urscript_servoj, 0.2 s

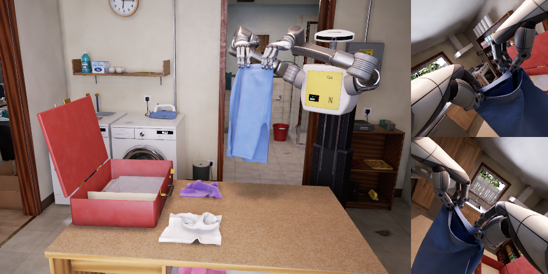R joints 105 70 -78 107 91 -40 32, 704 -119 649, 26 27 -93, 73 58 37, 0, tips 19 50 132, 29 63 137, 4 62 136, -12 54 131. L joints 96 39 -58 110 48 -97 82, 676 -9 648, 37 -5 -93, -93 2 -37, 0, tips 19 -53 130, 27 -65 136, 7 -64 136, -11 -57 132. Torso joints 864. Base. Camera 1946 894 729, -67 -69 -27, -72 69 1
servoj([1.8305, 1.2260, -1.3688, 1.8606, 1.5878, -0.6929, 0.5553]) # right
rq_move(255) # right
set_thumb([0.019, 0.050, 0.132]) # right
set_index([0.029, 0.063, 0.137]) # right
set_middle([0.004, 0.062, 0.136]) # right
set_ring([-0.012, 0.054, 0.131]) # right
servoj([1.6720, 0.6875, -1.0105, 1.9216, 0.8296, -1.6885, 1.4353]) # left
rq_move(255) # left
set_thumb([0.019, -0.053, 0.130]) # left
set_index([0.027, -0.065, 0.136]) # left
set_middle([0.007, -0.064, 0.136]) # left
set_ring([-0.011, -0.057, 0.132]) # left
set_torso([0.864])
set_base([0.000, 0.000, 0.0000])

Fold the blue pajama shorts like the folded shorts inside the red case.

servoj([1.8298, 1.2264, -1.3681, 1.8580, 1.5915, -0.6931, 0.5501]) # right
set_thumb([0.023, 0.084, 0.112]) # right
set_index([0.020, 0.036, 0.124]) # right
set_middle([0.005, 0.047, 0.128]) # right
servoj([1.6725, 0.6862, -1.0113, 1.9190, 0.8293, -1.6884, 1.4345]) # left
set_thumb([0.022, -0.081, 0.114]) # left
set_index([0.021, -0.039, 0.124]) # left
set_middle([0.006, -0.050, 0.129]) # left
set_ring([-0.011, -0.056, 0.132]) # left
set_base([0.023, -0.044, 0.0291])
